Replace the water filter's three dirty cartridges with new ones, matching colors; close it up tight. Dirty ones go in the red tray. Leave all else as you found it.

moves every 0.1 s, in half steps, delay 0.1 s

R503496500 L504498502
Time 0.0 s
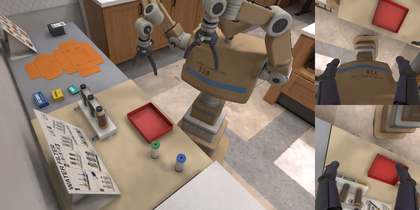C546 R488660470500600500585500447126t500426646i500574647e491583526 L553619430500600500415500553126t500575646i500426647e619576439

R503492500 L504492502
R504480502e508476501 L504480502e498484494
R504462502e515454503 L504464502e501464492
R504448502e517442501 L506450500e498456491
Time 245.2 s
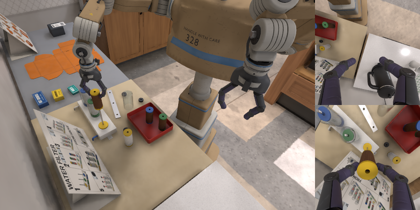C546 R436651408500600500597500478034t500474645i500525645e450565459 L563604344501600500583500444054t500535646i500465647e613533366

R548504498e505500493
R570530496
R584548494
R591556494
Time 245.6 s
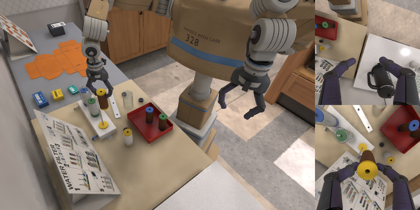C546 R445653407499600500597501478034t500474645i500525645e450566458 L563604344501600500583500444054t500535646i500465647e613533366

R593558495
R594558497
R594558494
R591558494
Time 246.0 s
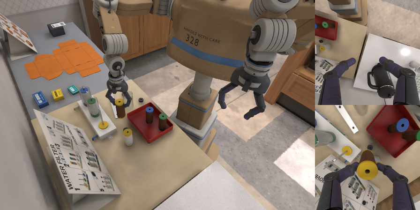C546 R468669405499600500597501478034t500474645i500525645e454576450 L563604344501600500583500444054t500535646i500465647e613533366

R593558495e538544455
R593558495e547542453
R587556495e549550459
R581552494499502498500
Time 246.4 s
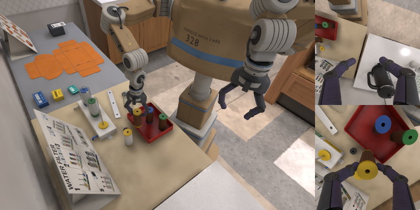C546 R485681403499600501597501478034t500474645i500525645e461583442 L563604344501600500583500444054t500535646i500465647e613533366

R568548497
R540544501
R515542503
R504530502
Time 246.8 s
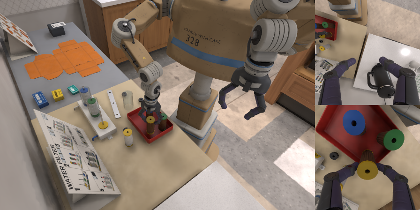C546 R499692402500600501597500477034t500474645i500525645e470594436 L563604344500600500583500444054t500535646i500465647e613533366

R500518503t500516495i500477493
R500508503t500506498i500492498
R500500503498498501500t500499500i500501500
Rt500497500i500503500
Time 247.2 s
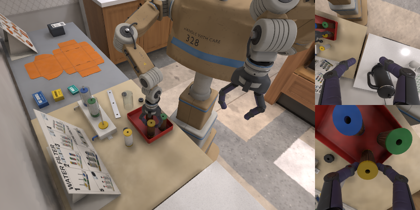C546 R500698401500600500597500477035t500474645i500526646e471597436 L563604344500600500583500444054t500535646i500465647e613533366

Rt500495500i500504500
Rt500492500i500508500
hold
Rt500496501i500504501
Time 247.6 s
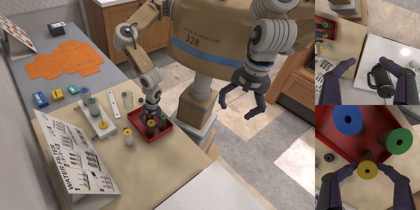C546 R500698401500600500597500478046t500468645i500530646e471597436 L563604344500600500583500444054t500535646i500465647e613534366

hold
R498496504
hold
hold
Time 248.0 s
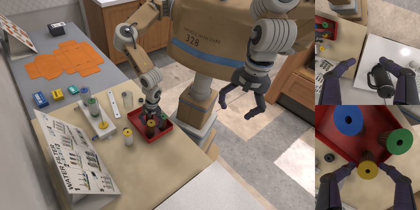C546 R500698402500600500597500478054t500464646i500535647e471597436 L563604344500600500583500444054t500535646i500465647e613533366

R500498503
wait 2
R500484503
R498466501
R490442498
R477428491
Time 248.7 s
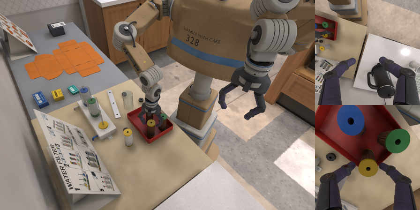C546 R499694401500600500597500478054t500464646i500535647e470595436 L563604344500600500583500444054t500535646i500465647e613533366

R451442476
R428464461
R413488456
R416502456
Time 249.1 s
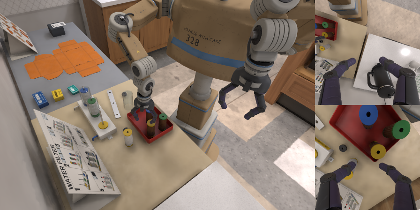C546 R489683396500600500597500478054t500464646i500535647e466587438 L563604344500600500583500444054t500535646i500465647e613533366

R429506463
R448506473
R470508486498502501500
R489508496
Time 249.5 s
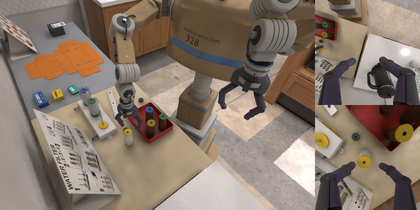C546 R473684388500600501597500478054t500464646i500535647e469589436 L563604344501600500583500444054t500535646i500465647e613533366

R496506501
R500500503
hold
hold
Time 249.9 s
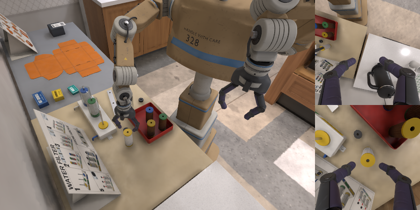C546 R471686387500600500597500477054t500464646i500535647e470590435 L563604344500600500583500444054t500535646i500465647e613533366

R501512504
R501528504
R501542504
R501548504t500506500i500494500
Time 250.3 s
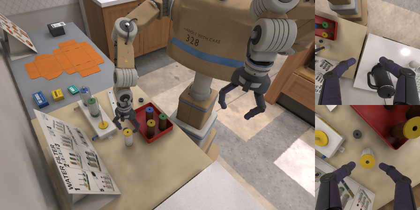C546 R472689387500600500597500477054t500464646i500535647e471592435 L563604344500600500583500444054t500535646i500465647e613533366

R503538503t500512500i500488500
R503526503t500512500
R501510504t500506499i500491498
Rt500512496i500481494
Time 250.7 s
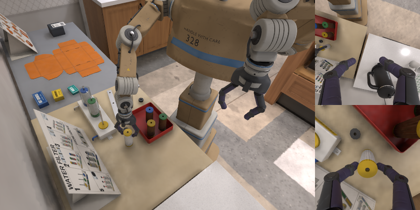C546 R472698387500600500597500477037t500473647i500527647e475599434 L563604344500600500583500444054t500535646i500465647e613533366

Rt500520492i500470487
Rt500521492i500468487
Rt500522492i500468487
hold
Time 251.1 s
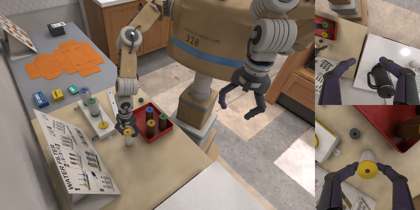C546 R472698387500600500597500477034t500475646i500525646e475599434 L563604344500600500583500444054t500535646i500465647e613533366

R501492504
R501484504
R501472504
R501458504
R500454506
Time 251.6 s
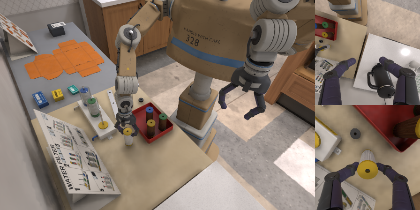C546 R472695387500600500597500477034t500475646i500525646e473595435 L563604344500600500583500444054t500535646i500465647e613533366

R501462504e496472498
R501478504
hold
hold
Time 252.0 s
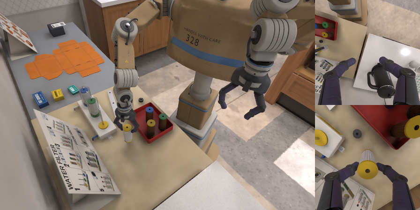C546 R471689387500600500597500477034t500475646i500525646e471591435 L563604344500600500583500444054t500535646i500465647e613533366

R501496504
hold
hold
R492486509
R480472517
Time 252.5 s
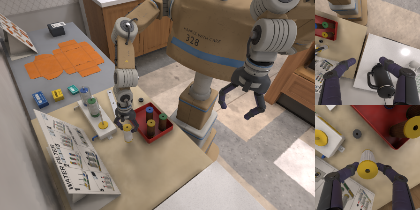C546 R472688387500600500597500477034t500475646i500525646e471591435 L563604344500600500583500444054t500535646i500465647e613533366

R462452527
R447434534
R437424540
R434420543
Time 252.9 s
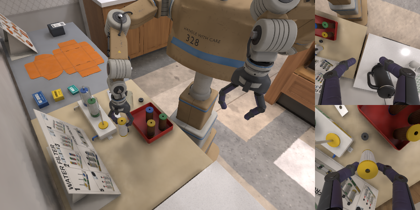C546 R462677392500600499597500477034t500475646i500525646e460581443 L563604344500600500583500444054t500535646i500465647e613533366

R434418543
R437420540
R435418541
R440422540
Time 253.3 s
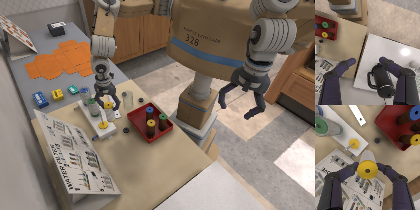C546 R448660401500600499597500477034t500475646i500525646e452570454 L563604344500600500583500444054t500535646i500465647e613533366

R446432535e495458522
R456450529
R474484519
R489516512
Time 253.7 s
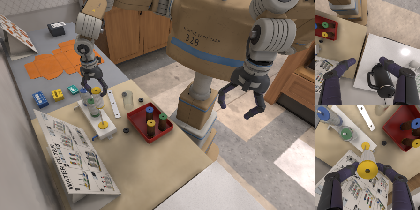C546 R436648408500600499597500477034t500475646i500525646e450564459 L563604344501600500583500444054t500535646i500465647e613533366

R497526505
R501520502
R504510502
hold
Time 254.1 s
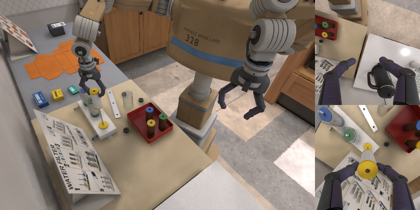C546 R435653408500600500597500477034t500475646i500525646e449566459 L563604344501600500583500444054t500535646i500465647e613533366

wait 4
R504496502
hold
R504496502
R504496502
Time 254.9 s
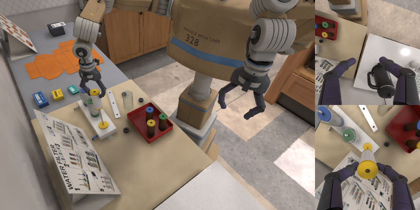C546 R435653408500600500597500477034t500475646i500525646e449567459 L563604344501600500583500444054t500535646i500465647e613533366

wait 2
R503500503
R503504503
R503508503
R504508502
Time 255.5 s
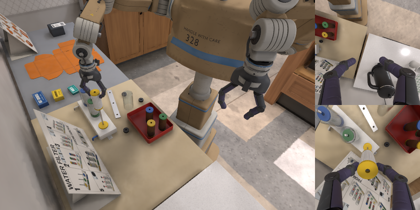C546 R435654408500600500597500477034t500475646i500525646e449568459 L563604344501600500583500444054t500535646i500465647e613533366

R504508502
R504504502
R503500503
R503498503
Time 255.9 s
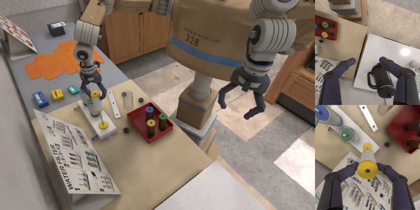C546 R436656408500600500597500477034t500475646i500525646e449568458 L563604344501600500583500444054t500535646i500465647e613533366

hold
hold
R503502503
R503510503
R503512503
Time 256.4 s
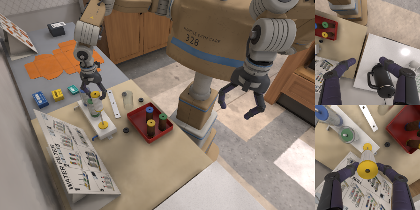C546 R435657408500600500597500477034t500475646i500525646e449569458 L563604344501600500583500444054t500535646i500465647e613533366

R504510502
R504506502
hold
hold
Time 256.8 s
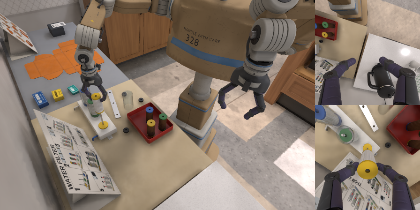C546 R436660408500600500597500477034t500475646i500525646e449571458 L563604344501600500583500444054t500535646i500465647e613533366

hold
R503510503
R503526503
R503550503
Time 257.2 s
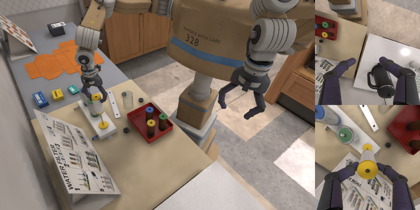C546 R436662408500600500597500477034t500475646i500525646e449571458 L563604344501600500583500444054t500535646i500465647e613533366

R503568503
R501574502
R504576502
R504560502
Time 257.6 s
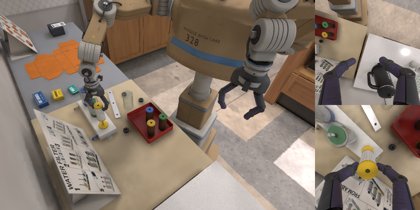C546 R435677408500600500597500477034t500475646i500525646e449580455 L563604344501600500583500444054t500535646i500465647e613533366

R503544503
R503526503
R503516503t500516494i500475491
R503508503t500506499i500491498
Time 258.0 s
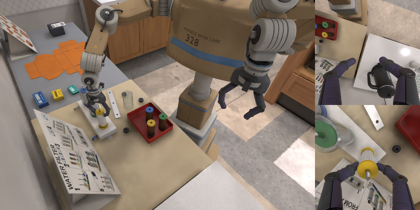C546 R436687408500600500597500477034t500475646i500525646e451589453 L563604344501600500583500444054t500535646i500465647e613533366

R503500500500498500500t500499500i500501500
R504496502t500497500i500503500
Rt500495500i500505500
Rt500491500i500509500
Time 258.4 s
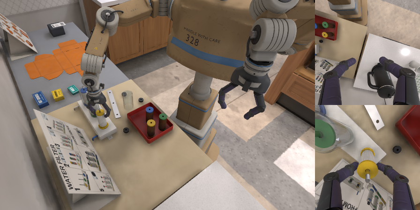C546 R436688408500600500597500478039t500472646i500528646e451589453 L563604344501600500583500444054t500535646i500465647e613533366

Ri500507500
Rt500496500i500504500
R503494503
R503484503
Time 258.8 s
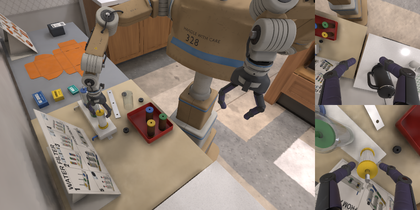C546 R436688408500600500597500478054t500464646i500535646e451589453 L563604344501600500583500444054t500535646i500465647e613533366

R504470505
R510450515
R520440530t500494500i500506500e476454531
R534454553t500491500i500509500e470460549
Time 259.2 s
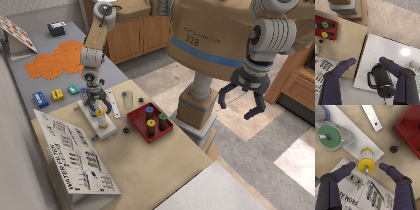C546 R437680410500600500597500478054t500464646i500535646e449585456 L563604344501600500583500444054t500535646i500465647e613533366

R545480572e468476558
R551496582i500505500
R555508584
R557512586
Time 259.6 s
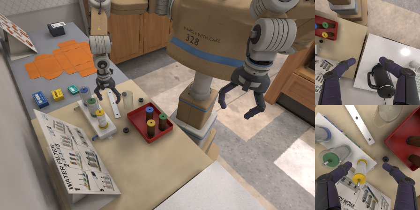C546 R447677425499600500597500478071t500456646i500543646e442578469 L563604344501600500583500444054t500535646i500465647e613533366

R557512586
R555510584
R553510581
R544508565
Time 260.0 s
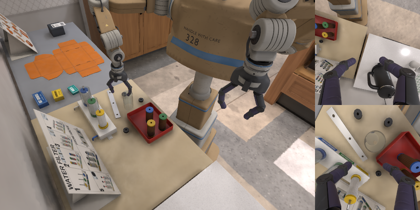C546 R459680443500600500597500478071t500456646i500544646e438581482 L563604344501600500583500444054t500535646i500465647e613533366

R532508547e499506514
R519508526
R509508511500502500500
hold
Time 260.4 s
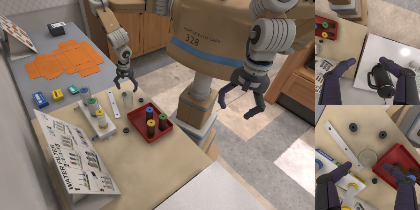C546 R464682451500600500597500477071t500456646i500544647e437583487 L563604344501600500583500444054t500535646i500465647e613533366

hold
hold
R503508500
R503522500
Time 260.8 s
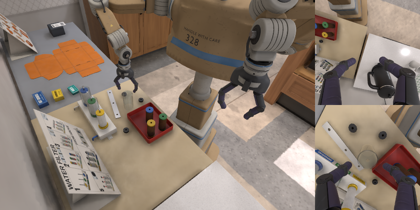C546 R464683452500600500597500477071t500456646i500544646e437583487 L563604344501600500583500444054t500535646i500465647e613533366

R503538503
R503546503
R503544503
R504536502t500506500i500494500
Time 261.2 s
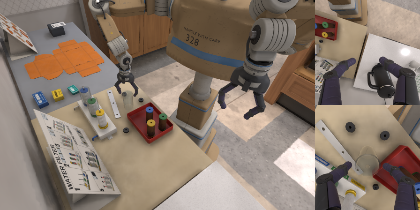C546 R464692452500600500597500477071t500456646i500544646e438588486 L563604344501600500583500444054t500535646i500465647e613533366

R504526502t500512500i500488500
R503516503t500512500i500488500
R501508502t500506499i500491499
Rt500511498i500481496
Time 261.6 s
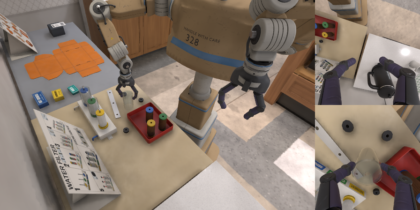C546 R464697452500600500597500477054t500465646i500536647e438593485 L563604344501600500583500444054t500535646i500465647e613533366

Rt500520495i500470491
Rt500521494i500468490
R501496502t500524494i500466490
R501490502
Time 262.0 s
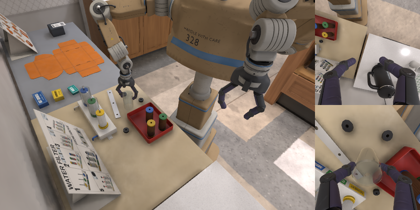C546 R464698452500600500597500477052t500466645i500534646e438593485 L563604344501600500583500444054t500535646i500465647e613533366

R503480500t500523494
R503464500i500466489
R503454500
R503458500
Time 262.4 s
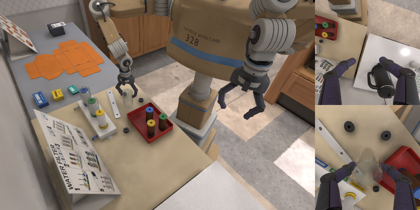C546 R464692452500600500597500477052t500466646i500535646e438591486 L563604344501600500583500444054t500535646i500465647e613533366

R503470500
hold
R503494500
R501496502
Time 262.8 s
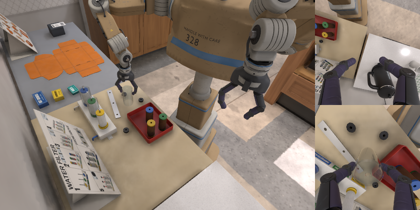C546 R464688452500600500597500477052t500466646i500535646e437587487 L563604344501600500583500444054t500535646i500465647e613533366

hold
R504494502
R503482500
R500466497
R491442484
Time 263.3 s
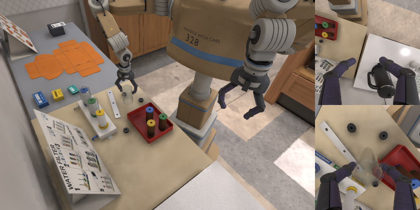C546 R464685452500600500597500477052t500466646i500535646e437586487 L563604344501600500583500444054t500535646i500465647e613533366

R482424466
R468424446
R456434430
R454440424
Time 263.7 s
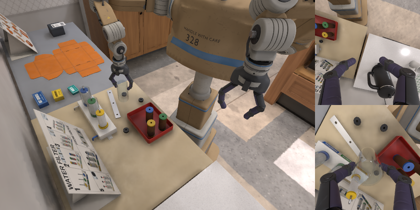C546 R457669441500600500597500477052t500466646i500535646e438576485 L563604344501600500583500444054t500535646i500465647e613533366

R454440424e517460449
R456440422e525448442
R453440422e529452439
R452440425
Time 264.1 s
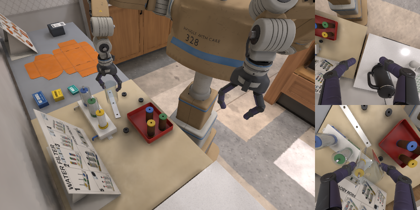C546 R447659426501600500597500477052t500466646i500535646e441569476 L563604344501600500583500444054t500535646i500465647e613533366

R452440425
R461450436
R473466452
R485498476
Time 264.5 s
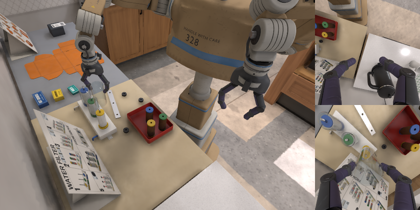C546 R437648411501600500597499477052t500466646i500535646e448563463 L563604344501600500583500444054t500535646i500465647e613533366

R495528491
R500552500
R500566503
R501580504
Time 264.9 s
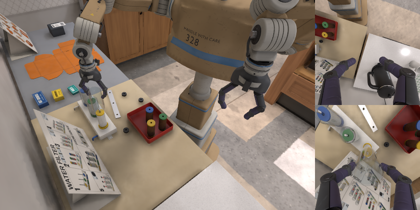C546 R436656408500600500597500477052t500466646i500535646e450567458 L563604344500600500583500444054t500535646i500465647e613533366

R503586503
R504584502
R503576503
R503554503
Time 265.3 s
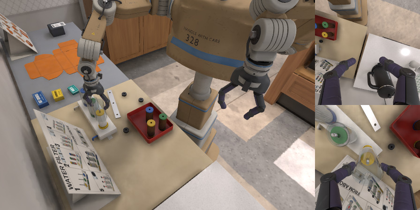C546 R436675408500600501597500477052t500466646i500535646e449578456 L563604344501600500583500444054t500535646i500465647e613533366

R503532503
R504514502
hold
hold
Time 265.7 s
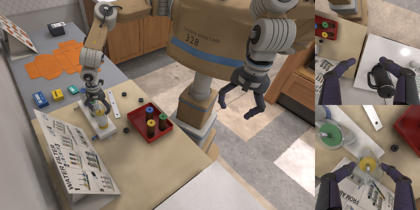C546 R436682408500600500597500477052t500466646i500535646e450584455 L563604344501600500583500444054t500535646i500465647e613533366

R503496503
hold
R503500503
R503504503
R503506503
R503504503
